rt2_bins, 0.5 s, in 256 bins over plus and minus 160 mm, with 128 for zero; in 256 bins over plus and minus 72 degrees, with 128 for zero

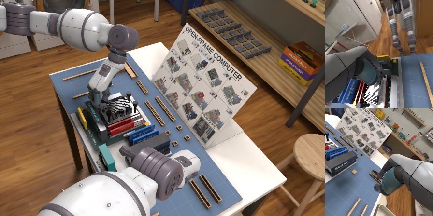R 751 -428 182, 0 0 -100, 95 32 0, 8, tips 21 38 153, 23 79 155, 8 55 93. L 669 10 104, 1 0 -100, 82 58 1, 5, tips 22 -46 153, 33 -72 154, 8 -70 154. Camera 501 -738 926, 33 58 -75, 91 -41 8

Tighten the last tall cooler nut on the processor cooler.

0 128 128 128 128 128 128 237 128 128 128 128 128 128 128 128 128 128 128 128 128 128 123 255 129 130 129 128 128 128 128 128 128
